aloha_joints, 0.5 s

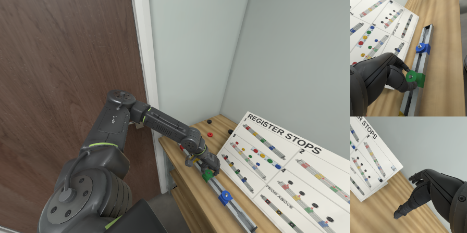R joints 155 74 -126 124 -89 78 -132, 436 -296 312, 0 0 -100, 100 0 0, 81, tips 13 -10 103, 18 89 104, 3 90 105, -11 90 102, -24 88 86. L joints 102 63 -124 125 78 -31 4, 421 158 44, 0 0 -100, -50 86 0, 17, tips 12 -18 104, 12 -58 105, 6 -37 53, -9 -36 47, -18 -35 42. Torso joints 679. Base. Camera 115 63 547, 58 59 -57, 71 -70 0
[1.780, 1.096, -2.171, 2.180, 1.356, -0.533, 0.078, 0.21, 0.012, -0.018, 0.104, 0.012, -0.058, 0.105, 0.006, -0.037, 0.053, -0.009, -0.036, 0.047, -0.018, -0.035, 0.042, 2.704, 1.296, -2.205, 2.169, -1.555, 1.365, -2.311, 1.00, 0.013, -0.010, 0.103, 0.018, 0.089, 0.104, 0.003, 0.090, 0.105, -0.011, 0.090, 0.102, -0.024, 0.088, 0.086, 0.679, 0.000, 0.000, 0.000]

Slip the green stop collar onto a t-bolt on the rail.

[1.759, 1.088, -2.172, 2.169, 1.332, -0.518, 0.087, 0.25, 0.012, -0.015, 0.104, 0.012, -0.061, 0.106, 0.006, -0.037, 0.053, -0.009, -0.037, 0.047, -0.018, -0.035, 0.042, 2.704, 1.296, -2.205, 2.169, -1.555, 1.365, -2.311, 1.00, 0.013, -0.010, 0.103, 0.018, 0.089, 0.104, 0.003, 0.090, 0.105, -0.011, 0.090, 0.102, -0.024, 0.088, 0.086, 0.679, 0.000, 0.000, 0.000]
